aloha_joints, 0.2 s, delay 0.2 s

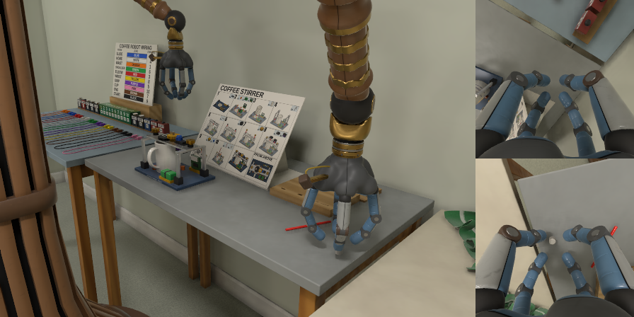R joints 91 85 -138 101 72 -44 -15, 382 -621 45, 0 1 -100, 82 57 1, 50, tips 0 -35 179, 35 0 179, 0 34 179, -34 0 179. L joints 49 97 -125 104 88 -55 -53, 637 309 208, 0 1 -100, 28 96 1, 32, tips 0 26 179, 25 0 179, 0 -26 179, -25 0 178. Torso joints 524. Base. Camera -281 -1000 452, 66 68 -31, 72 -69 1
[0.851, 1.688, -2.176, 1.814, 1.538, -0.963, -0.921, 0.16, 0.000, 0.026, 0.179, 0.025, 0.000, 0.179, 0.000, -0.026, 0.179, -0.025, 0.000, 0.178, 1.584, 1.485, -2.412, 1.764, 1.254, -0.770, -0.261, 0.25, 0.000, -0.035, 0.179, 0.035, 0.000, 0.179, 0.000, 0.034, 0.179, -0.034, 0.000, 0.179, 0.524, 0.000, 0.000, 0.000]

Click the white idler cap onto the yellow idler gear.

[0.851, 1.687, -2.177, 1.812, 1.538, -0.963, -0.922, 0.16, 0.000, 0.026, 0.179, 0.026, 0.000, 0.179, 0.000, -0.026, 0.179, -0.026, 0.000, 0.179, 1.584, 1.477, -2.412, 1.747, 1.244, -0.772, -0.279, 0.26, 0.000, -0.035, 0.179, 0.035, 0.000, 0.179, 0.000, 0.034, 0.179, -0.034, 0.000, 0.179, 0.525, 0.000, 0.000, 0.000]
